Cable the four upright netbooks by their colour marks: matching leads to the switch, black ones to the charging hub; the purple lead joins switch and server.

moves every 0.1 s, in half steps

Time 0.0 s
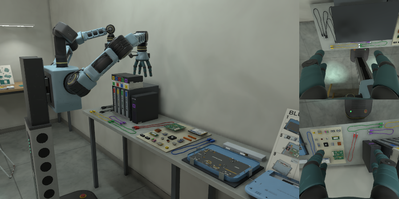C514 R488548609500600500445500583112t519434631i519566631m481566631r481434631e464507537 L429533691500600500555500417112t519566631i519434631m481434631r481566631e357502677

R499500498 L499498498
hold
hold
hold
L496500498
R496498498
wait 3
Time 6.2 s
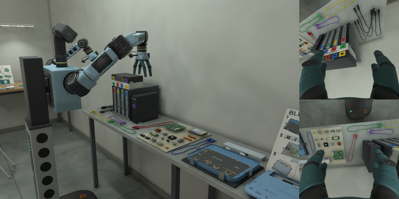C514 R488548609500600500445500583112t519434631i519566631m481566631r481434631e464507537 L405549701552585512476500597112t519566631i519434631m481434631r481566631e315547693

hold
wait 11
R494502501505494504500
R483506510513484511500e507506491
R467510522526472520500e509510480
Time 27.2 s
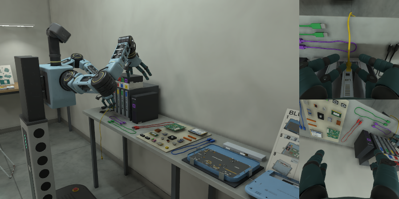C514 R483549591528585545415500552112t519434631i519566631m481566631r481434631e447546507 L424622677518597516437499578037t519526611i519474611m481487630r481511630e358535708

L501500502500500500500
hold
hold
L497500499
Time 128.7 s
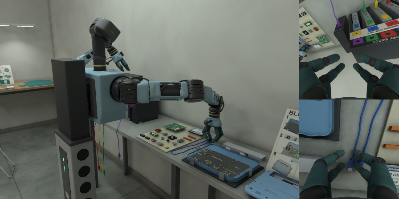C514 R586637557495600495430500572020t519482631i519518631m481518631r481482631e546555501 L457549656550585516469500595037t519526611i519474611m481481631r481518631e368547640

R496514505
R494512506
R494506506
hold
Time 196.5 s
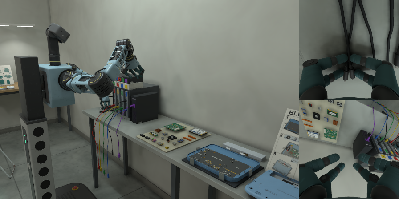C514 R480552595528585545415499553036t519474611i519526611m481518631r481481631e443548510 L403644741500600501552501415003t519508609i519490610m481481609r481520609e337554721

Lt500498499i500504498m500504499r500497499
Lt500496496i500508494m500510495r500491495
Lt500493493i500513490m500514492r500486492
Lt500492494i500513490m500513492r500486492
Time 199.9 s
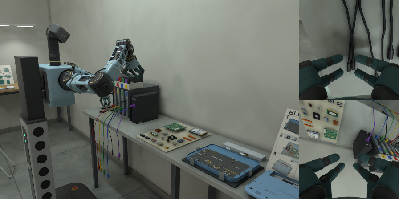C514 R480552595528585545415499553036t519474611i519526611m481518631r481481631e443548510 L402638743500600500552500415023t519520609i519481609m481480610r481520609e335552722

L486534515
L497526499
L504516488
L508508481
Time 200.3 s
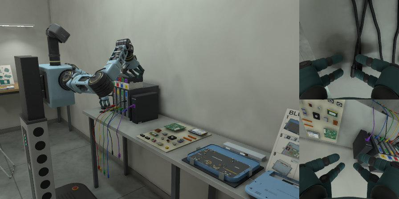C514 R480552595528585545415499553036t519474611i519526611m481518631r481481631e443548510 L401643745500600500551500414023t519520609i519481609m481480610r481518607e336554721

L509506480
L507504484r500504503
L505502490
L501502495r500505505
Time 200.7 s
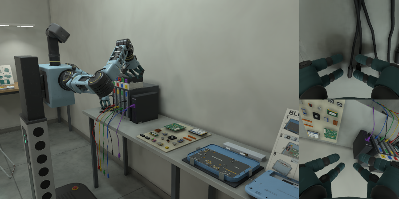C514 R480552595528585545415499553036t519474611i519526611m481518631r481481631e443548510 L402643742500600500551500414023t519520609i519481609m481480610r481516606e337554721

L499506498r500506506e506496499
L497510502r500507506
L497516502t500500501
Lr500508507
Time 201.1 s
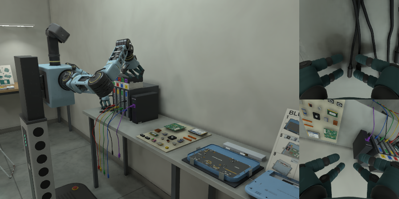C514 R480552595528585545415499553036t519474611i519526611m481518631r481481631e443548510 L402643742500600499551500414023t519520609i519481609m481480610r481517606e337554721

hold
L497514499r500510508
hold
Lt500501500r500512509
hold
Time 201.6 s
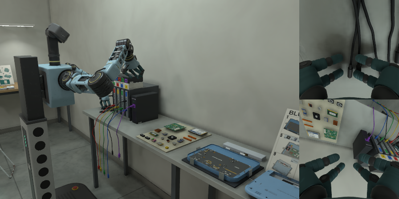C514 R480552595528585545415499553036t519474611i519526611m481518631r481481631e443547510 L402643743500600499551499414023t519519609i519481609m481480610r481516606e337554721

L497506499r500513510
L497490499r500514511
L499476498
L499464498r500513509
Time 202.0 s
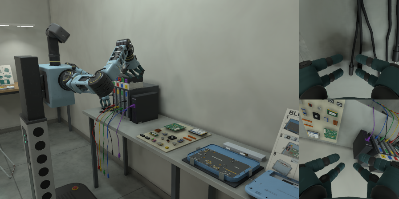C514 R480552595528585545415499553036t519474611i519526611m481518631r481481631e443548510 L402641743500600499551499414023t519520609i519481609m481480610r481522612e336553721

L499466498r500509505
L499474498r500500499
Lr500492494
Lr500491494
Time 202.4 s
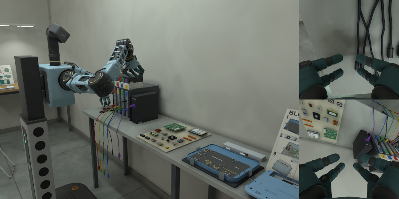C514 R480552595528585545415499553036t519474611i519526611m481518631r481481631e443548510 L402637743500600500551500414023t519520609i519481609m481480610r481525613e335551722

Lr500493495
hold
hold
L510498482
L523496468
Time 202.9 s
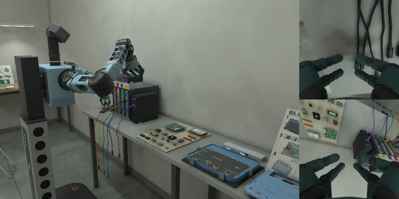C514 R480552595528585545415499553036t519474611i519526611m481518631r481481631e443548510 L402637742500600500551500414023t519520609i519481609m481480610r481520609e335551722

L524496469
hold
L503498493
hold
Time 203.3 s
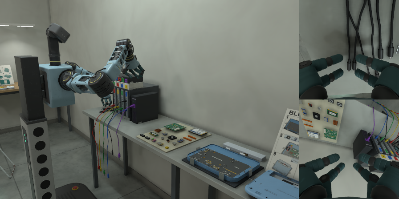C514 R480552595528585545415499553036t519474611i519526611m481518631r481481631e443548510 L406637738499600500551500414023t519520609i519481609m481480610r481520609e337551721

hold
hold
hold
L492514510499502498500
L485528518499504498500
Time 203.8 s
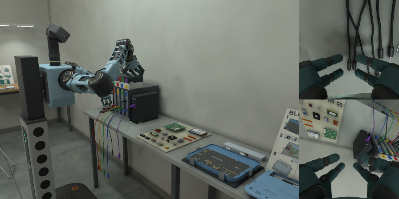C514 R480552595528585545415499553036t519474611i519526611m481518631r481481631e443548510 L405637739500600500551500414023t519520609i519481609m481480610r481520609e337551721

L487538517
L492536507502504499500e511512498
L500524496502502499500
L503514486
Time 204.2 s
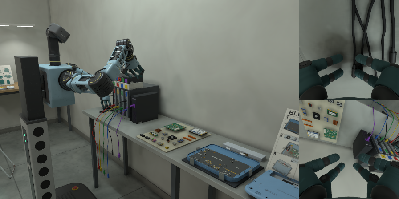C514 R480552595528585545415499553036t519474611i519526611m481518631r481481631e443548510 L404643741500600500549500413023t519520609i519481609m481480610r481519608e338554721

L508508481
L509506480
L505504485r500504504
L502502492r500505505
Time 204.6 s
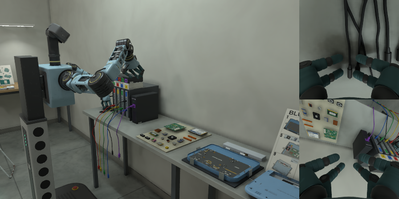C514 R480552595528585545415499553036t519474611i519526611m481518631r481481631e443548510 L405643738500600500549500413023t519520609i519481609m481480610r481516605e339554721

L498504497r500507506
L497506499
L497512502r500508507
L497518502r500508507
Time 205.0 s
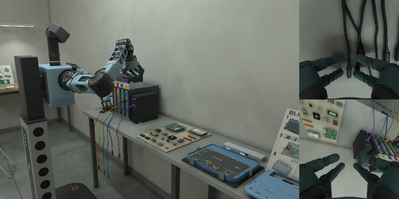C514 R480552595528585545415499553036t519474611i519526611m481518631r481481631e443548510 L406643738501600500549499413023t519520609i519481609m481480610r481517606e339554721

Lr500509507
Lr500509508
Lr500511509
hold
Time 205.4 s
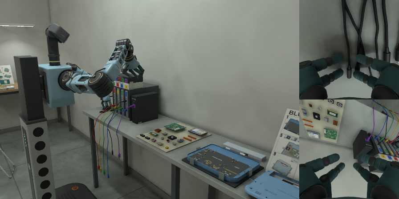C514 R480552595528585545415499553036t519474611i519526611m481518631r481481631e443547510 L406643738501600499549499413023t519520609i519481609m481480610r481516605e339554721

Lt500499500r500512511
Lr500513511
L496508500r500514512
L496492500r500515512
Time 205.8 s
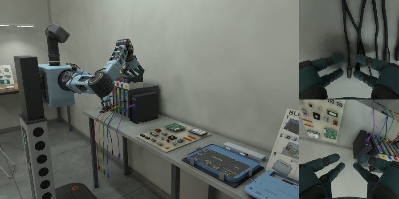C514 R480552595528585545415499553036t519474611i519526611m481518631r481481631e443548510 L406643738500600499549499413023t519519609i519481609m481480610r481518607e339554721

L496478500r500515512
L497466499r500514510
L499468498t500501500r500511506
L499476498r500504502
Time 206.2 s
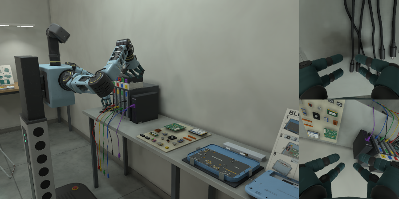C514 R480552595528585545415499553036t519474611i519526611m481518631r481481631e443548510 L405638738500600500549500413023t519520609i519481609m481480610r481531617e337552721

Lr500492494
Lr500490493
L497498499r500491493
hold
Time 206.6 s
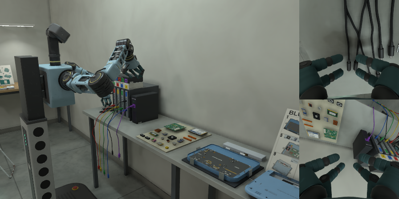C514 R480552595528585545415499553036t519474611i519526611m481518631r481481631e443548510 L405637738500600500549500413023t519520609i519481609m481480610r481521610e337551721

hold
hold
L495514508
L493530511
L493536509
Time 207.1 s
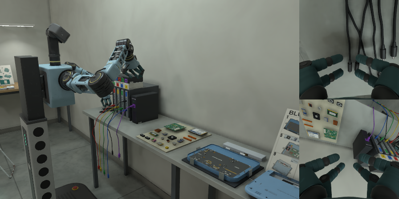C514 R480552595528585545415499553036t519474611i519526611m481518631r481481631e443548510 L405639739500600500549500413023t519520609i519481609m481480610r481520609e337552721

L498532501
L502520492e515506498
L504512488e512502497
L504506488e515498498
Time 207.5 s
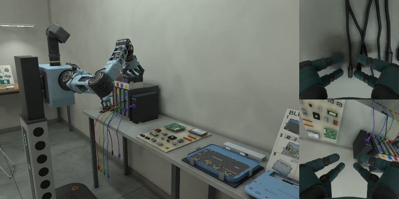C514 R480552595528585545415499553036t519474611i519526611m481518631r481481631e443548510 L405643739500600500549500413023t519520609i519481609m481480610r481517606e339554721

Lr500503504e506502499
L499504498r500505505
L497506502
L497510502r500507506
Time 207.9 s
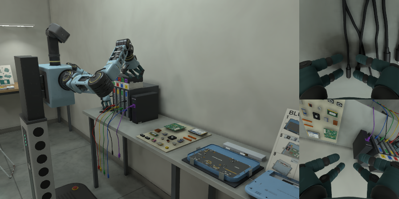C514 R480552595528585545415499553036t519474611i519526611m481518631r481481631e443548510 L406643738500600500549500413023t519520609i519481609m481480610r481516606e339554721

L496516500
Lr500508507
L497516499r500509508
Lr500511509
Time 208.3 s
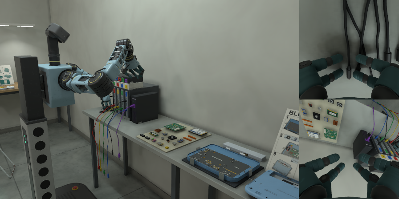C514 R480552595528585545415499553036t519474611i519526611m481518631r481481631e443547510 L406643738501600499549499413023t519520609i519481609m481480610r481515605e339554721

hold
Lr500513510
Lt500499500r500514511
L497506499r500515511
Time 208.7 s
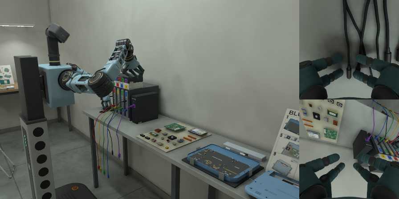C514 R480552595528585545415499553036t519474611i519526611m481518631r481481631e443547510 L406643738500600499549499413023t519520609i519481609m481480610r481516605e339554721

L497490499r500516512
L497476499r500516512
L497464499r500515510
L499466498t500501500r500511506
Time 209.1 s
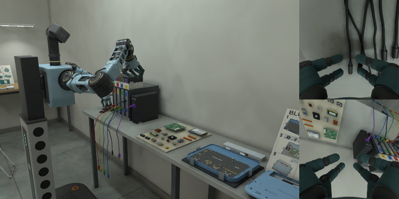C514 R480552595528585545415499553036t519474611i519526611m481518631r481481631e443548510 L405639738500600500549499413022t519519609i519481609m481480610r481529616e338553721

Lr500502501
Lr500491494
L497496499r500489493
Lr500491494
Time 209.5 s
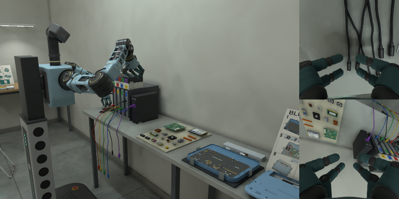C514 R480552595528585545415499553036t519474611i519526611m481518631r481481631e443548510 L405637738500600500549500413023t519520609i519481609m481480610r481523612e337551721

hold
Lr500498498
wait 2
L497514502
L496528505
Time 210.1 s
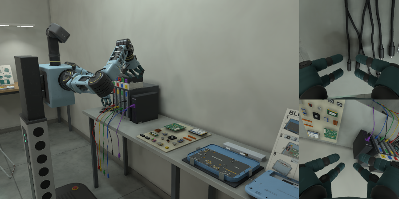C514 R480552595528585545415499553036t519474611i519526611m481518631r481481631e443548510 L405638738500600500549500413023t519520609i519481609m481480610r481520609e337552721

L496536505
L498532501e520510498
L500524496500500500500e517506497
L502516492
